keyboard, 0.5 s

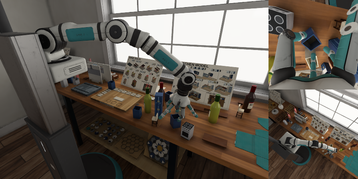R 218 532 705, -14 99 9, -15 -11 98, 70, tips 0 -43 147, 113 -37 129, 25 35 147, -25 35 147, -111 -36 131. Base. Camera 614, -3 45 89, 100 6 0

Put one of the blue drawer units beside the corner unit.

> f18 x25 thumb 0 10 0 middle -7 -10 0 ring 7 -10 0 little 1 0 1
